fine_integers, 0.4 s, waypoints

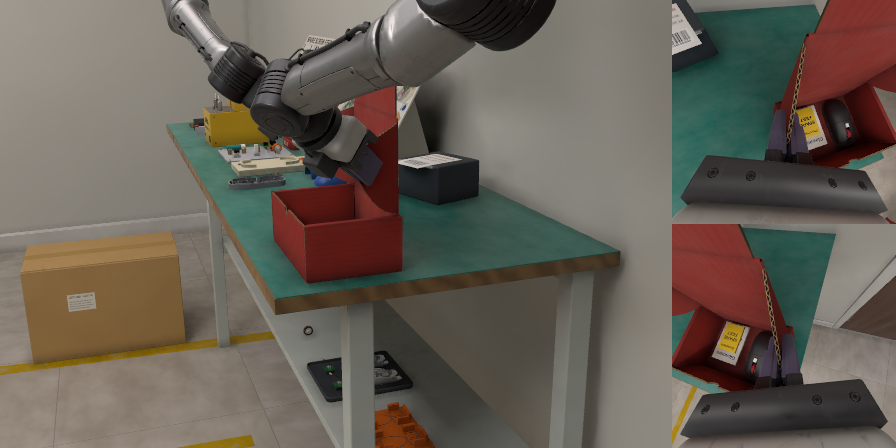R -34 -139 162, 74 22 -64, 29 -96 0, 2. L -3 102 162, 66 -39 -64, -51 -86 0, 2. Base. Camera -491 -1083 395, 38 88 -28, 91 -40 -3
-3360,-13902,16225,-27080,-4023,-12716,220,-342,10241,16170,25606,-7085,12051,220,0,0,0

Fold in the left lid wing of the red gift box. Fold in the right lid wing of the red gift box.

-4039,-12089,15758,-28046,-177,-14209,0,-1591,8771,15696,26898,-3463,13634,0,-2,-21,2
